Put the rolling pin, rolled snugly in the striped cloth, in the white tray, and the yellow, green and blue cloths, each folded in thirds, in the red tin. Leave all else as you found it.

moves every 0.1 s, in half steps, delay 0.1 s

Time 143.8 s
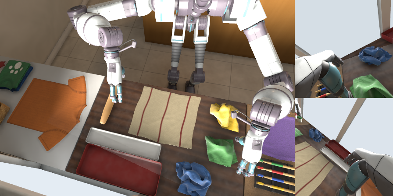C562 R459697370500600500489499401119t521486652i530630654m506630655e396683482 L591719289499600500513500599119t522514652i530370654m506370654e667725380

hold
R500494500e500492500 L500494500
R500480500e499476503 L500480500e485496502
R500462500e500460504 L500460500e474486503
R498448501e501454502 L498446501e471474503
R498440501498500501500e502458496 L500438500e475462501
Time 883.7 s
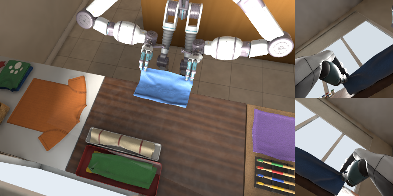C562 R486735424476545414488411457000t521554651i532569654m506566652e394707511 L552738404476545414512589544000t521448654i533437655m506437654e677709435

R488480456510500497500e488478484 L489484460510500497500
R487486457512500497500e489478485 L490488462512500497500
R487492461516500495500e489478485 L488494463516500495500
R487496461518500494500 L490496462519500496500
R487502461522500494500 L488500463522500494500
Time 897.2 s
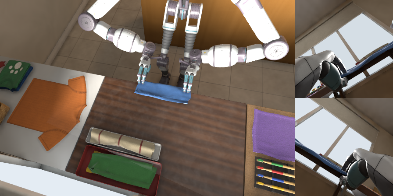C562 R482757415477553418486415449019t522542652i530580654m505581654e396710509 L549758396477553418514585551016t522456651i530421654m506419654e672713433

R499504498500500500500t500495501i500500501m500499500 Lt500498500i500504499
Ri500501501 Lt500502501i500502499m500501500
R500506500i500502501 Lt500504501
Lt500504501i500501500
hold
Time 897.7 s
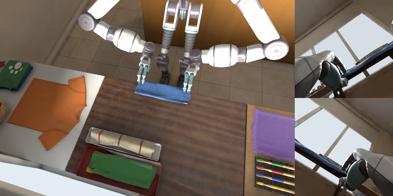C562 R482757415477553418486415449024t521537653i530581655m505581655e396710509 L549758396477553418514585551017t522457652i530421654m506419654e672713433

Lt500503500i500501500
Rt500501500i500497500 Lt500501500
R499502498502500499500t500505500i500493500m500495500 L501500497502500499500t501492498i500506498m500503499
R498498497504500500500 L501498497503500498500t502482495i500513496m500507498
R500496496506500499500t500504500i500497499m500494500 L499494498506500499500t503475491i499518494m500509497
R500496496508500498500t500504500m500493499 L499494498508500498500
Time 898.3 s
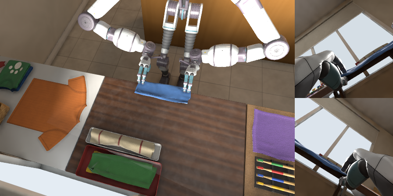C562 R482756415477554419486416448017t521540653i530578656m505578655e396710509 L549757396477554419514584552004t523449649i530425653m506423653e672712433

R500494496508500498500t500504500m500493499 L500496496508500498500t501488495i499514495m500506498
R498492497508500498500t500504500m500498499e492486493 L500494496508500498500t501488495
R498492497510500497500t500504500 L500492496510500497500t501487495i500514496
R500492496511500496500t500504500 L500492496511500496500i500515495m500504499
R501492497511500496500t500504500 L500490496510500497500t502486494m500504499
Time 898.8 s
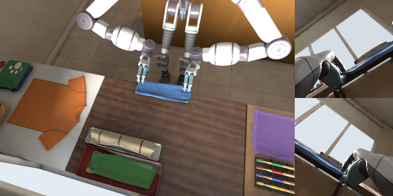C562 R482755414479560423484420442010t522546653i530577655m505574654e394707508 L549756396478560423516580558000t523445649i529427653m506428652e674710432

R499492498510500497500t500504500 L501492497508500498500i500516495m500505499
Rt500504500 L501496497506500499500t502485494
Rt499504500 L500498500
Rt499504500 Lt502484494i499516494m501504499
Rt500504500i500498500m501499500 Lt502483494m501505499
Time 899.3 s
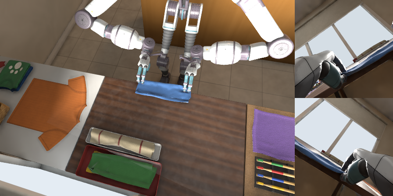C562 R482754414480564426482423438003t521552653i530577655m505575654e393705508 L549755395479565427518576562000t522445649i530428654m506430652e675708431

Rt501512495i500491497m501496498 Lt502483493
Rt503522490i499484495m501492497 Li500518493m500505498
Rt503526487i499482493m500490496 Lt503482492
hold
hold
hold
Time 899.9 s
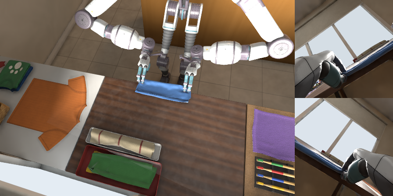C562 R482754414480564426482423438000t522556652i529575654m505570653e393705508 L549755395479565427518576562000t522445650i530427654m506430653e675708431

hold
R500498500 L500498500
R500494500 L499494498
R500492500 L499490498
R500492500 L500490500
R500492500 L500490500e499496494
R500492500 L500492500m500506498e498496492
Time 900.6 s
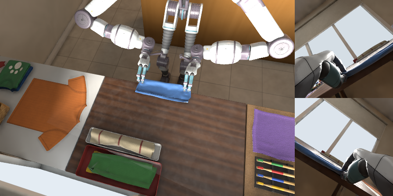C562 R482752414480564426482423438000t522557652i529575654m506570653e393705508 L549753395479565427518576562000t522445650i530427654m506430653e675708431

hold
hold
Li499519493
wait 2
R500490496 L500490496
R498480489 L499482491t503481492
R496472486 L496472486
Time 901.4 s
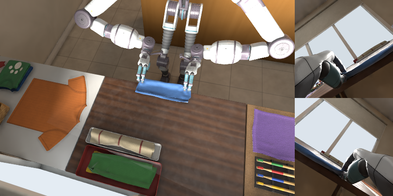C562 R482751414480564426482423438000t522557652i529575654m506570653e392704508 L549752395479565427518576562000t522445650i529428654m505431653e675707430

R495470484e492482491 L495470484
R494466482e491480489 L493464481
R492462479e491480489 L494464478
R488462472 L490460471
R483456463 L486456464
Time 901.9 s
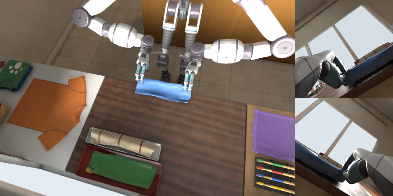C562 R481743410480564426482424438000t522557652i529575654m506570653e391701506 L547744391479565427518576562000t522445650i529428654m505431653e676704428

R481450455 L479452456e488484472
R479450452 L477450453e484482468
R476452451 L476450451e484482468
R476456454 L478454455e485484474
R481462463 L482464462e485488478
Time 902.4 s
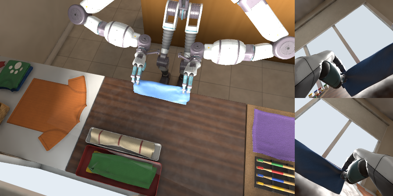C562 R475730398480564426483424438000t522557652i529575654m506570653e387693503 L542731379479565427518576562000t522445650i529428654m505431653e672699420

R486470471 L487472470e488490484
R494484485 L493484483e494492490
hold
R500500500
hold
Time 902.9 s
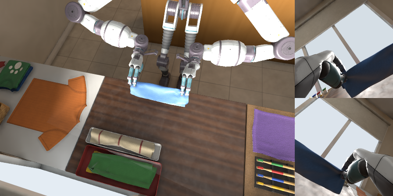C562 R473725393480564426483424438000t522557652i529575654m506570653e386690502 L540726374479565427518576562000t522445650i529428654m505431653e671697418

hold
hold
hold
L500500500500498500500
R499498498 L499500498
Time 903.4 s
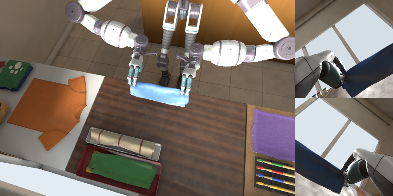C562 R473725393480564426483423438000t522557652i529575654m506570653e386690502 L540726374479565427518576562000t522445650i529428654m505431653e671697418

R490490483 L490492483
R480480465 L482480464
R471470450e490470487 L473470449
R467464443e491466484 L467466443
R463460436e491466484 L465460435
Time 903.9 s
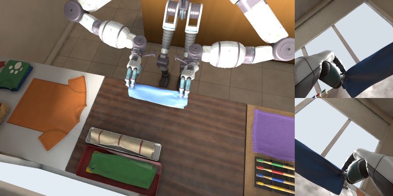C562 R469721386480564426483423438000t522557652i529575654m506570653e385685499 L536722366480565427517576562000t522445650i529428654m505431653e667697413

R460460431e494468485 L462458430e466480462
R457458426e494470482 L460460426e464480461
R456460424e496472481 L459462425e462482462
R456468424e498476480 L458468423e461486465
R456470424e499480478 L458472423e460486467
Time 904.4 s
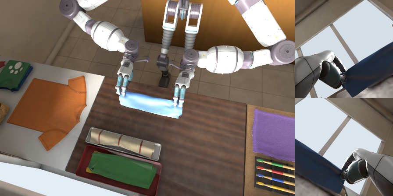C562 R460712369480564426483424438000t522557652i529575654m506570653e384679496 L527713350480565427517576563000t522445650i529428654m505431653e659693405

R457480426e501486478 L459482425e460490470
R459490429e504492475 L461490428e461494472
R459496429e506494474 L461496428e460498475
R458500427e507496473 L460500426e456498477
R456500424e509498472 L458500423e454498476
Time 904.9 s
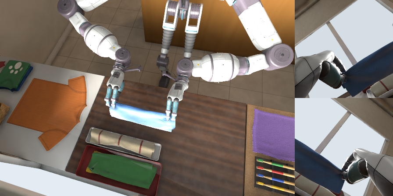C562 R449708351480565426483424438000t522557652i529575654m506570653e384676490 L516709332480565427517576563000t522445650i529428654m505431653e649691398

R456502424e512498468 L458500423e451496475
R453502423e511500466 L456504424e449498476
R453498423e512498465 L458500423e448496477
R456500424e514500464 L458502423e446496478
R457500426e516500463 L460502424e447496480
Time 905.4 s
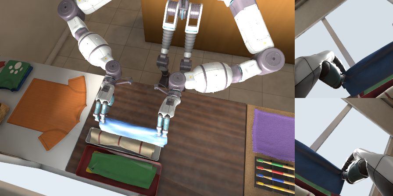C562 R438708331480565426483424438000t522557652i529575654m506570653e387675482 L505709312480565427517576563000t522445650i529428654m505431653e636690391

R459502429e517502462 L462502427e448496482
R461502432e517502462 L465502432e452494484
R466502437e519502461 L470502436e454494485
R470502441e520502463 L474504439e456494488
R474506443e522504462 L477506440e457496490
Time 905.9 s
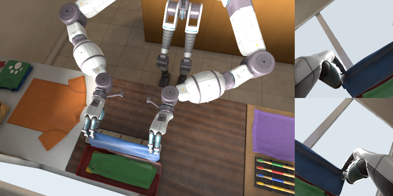C562 R428708313480565426483424438000t522557652i529575654m506570653e391675472 L495709295480565427517576563000t522445650i529428654m505431653e623688387

R474508443e522506462 L478510441m501506497e458498492
R475518445e525510463 L481518444e458502492
R475522445e526514462 L481522444e458502494
R477524448e529514462 L482522445e456502495
R479526452e530516464 L483526450e457504497
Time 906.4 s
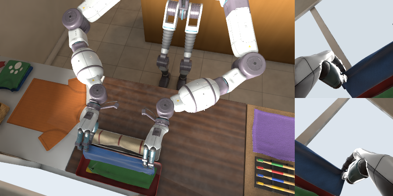C562 R421711298480565426483424438000t522557652i529575654m506570653e398677461 L489712279479565427517576563000t522445650i529428654m506431653e609688384

R481524455e529516467 L486526455
R482524462e527516471 L489524460
R486520469e523512475 L493520467
R490518478 L495516475
R493510488 L498510485
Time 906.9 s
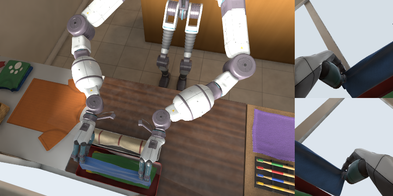C562 R418716287480565426483424438000t522557652i529575654m506570653e405680454 L485717269479565427517576563000t522445650i529428654m506431653e600688384

L501506495
hold
hold
hold
hold
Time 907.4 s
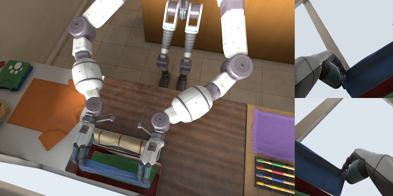C562 R417716286480564426483424438000t522557652i529575654m506570653e405680453 L484717267479565427517576562000t522445650i529428654m506431653e599689384

hold
hold
hold
hold
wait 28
R497512499 L503510498
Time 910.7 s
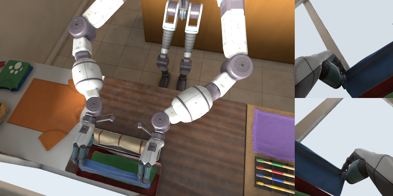C562 R417717286480564426483424438000t522557652i529575654m506570653e405680453 L484717267479565427517576562000t522445650i529428654m506431653e599689384

R496520498 L502518496
R497530495 L501528495
R496532493 L502530492
R497536495 L502532492
R495536496e513518495 L503532494
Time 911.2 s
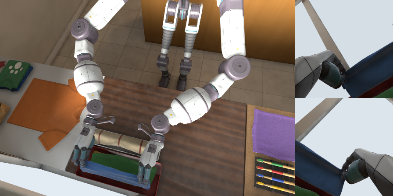C562 R417722285480565426483424438000t522557652i529575654m506570653e407683452 L484722266479565427517576562000t522445650i529428654m506431653e597691384

R496534498e513514495 L502530496
R497530499e510514497 L503528498
R500526504502502499500e504510500 L504524500502500499500
R501526509503502498500 L506524506505500497500
R500518512508500498500 L506518510508500498500
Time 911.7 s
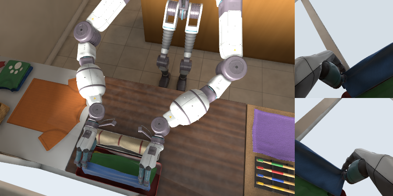C562 R417729285480565427482424437000t522557652i529575654m506570653e410687451 L484729266479566428517575564000t522445650i529428654m506431653e595693386

R500520516512500497500 L508518514510500497500
R501516518514500496500 L509518516511500496500e513488495
R504518519514500496500 L508516514513500495500
R503516517516500495500 L508516514516500495500
R501520518519500496500 L509520516518498494500
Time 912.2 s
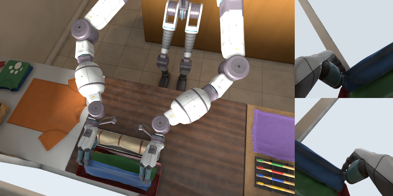C562 R417732288482572433481431430000t522557652i529575654m506570653e408683452 L485732269481572434520569570000t522445650i529428654m506431653e597692385

R501516518519500496500 L509518516518498494500
R501516518519500496500 L509518516519500493500
R502518515520500495500 L507518512520500495500
R500518512522500494500 L508518509522500494500
R500518507522500494500 L506520506522500494500
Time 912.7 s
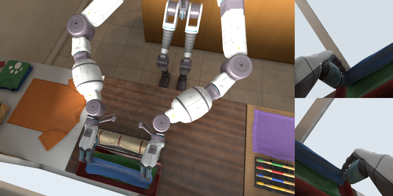C562 R419737292486582445478443421000t522557652i529575654m506570653e405676451 L486737273484583446522556580000t522445650i529428654m506431653e599689384

R499520505524500493500e506446474 L506520503523500491500
R500520504527502494500 L505522501526500492500
R498518504528502493500 L504520500527498491500
R499520503528500493500 L504522500527498491500e474472492
R497518502527500494500 L504520500526500492500e474474492
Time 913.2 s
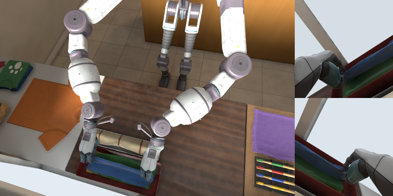C562 R419742294491593465475464410000t522557652i529575654m506570653e408662443 L486743275490594466525535590000t522445650i529428654m506431653e594683381

R497516502523500496500 L503516498520500495500e478480494
R498512501517500497500 L504514500516500495500
R497508502 L504508500
R498506504504500500500 L504502500503500498500
R498504504
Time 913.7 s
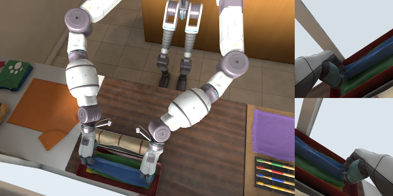C562 R419745294494597476475475407000t522557652i529575654m506570653e412657438 L486745275493597477526524593000t522445650i529428654m506432653e590679381

hold
hold
hold
R497504502495502503500 L504504500494500501500
R497502502489502504500 L504502500488500503500
R497504502482500506500 L504502500481500504500
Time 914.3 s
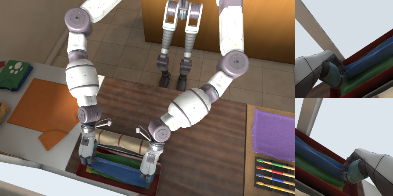C562 R419744294494597475474474407000t522557652i529575654m506570653e412657438 L486744275492597476526525593000t522445650i529428654m506432653e591680381

R497502502481500507500 L503500501480500505500
R497502502481500507500 L504502500480498505500
R497502502484500505500e488532519 L504504500483500503500
R497504502490500503500 L503502498489500502500
R496502500
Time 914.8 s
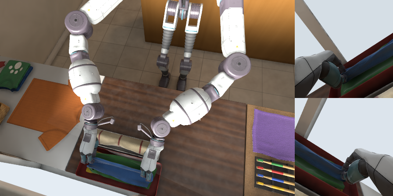C562 R419743293490591460476459412000t522557652i529575654m506570653e408665444 L486744275489591461525541588000t522445650i529428654m506432653e595685382

R497504502498500501500
hold
hold
hold
Rt502521490i500484494m501496498 Lt502484493i500517493m500504498
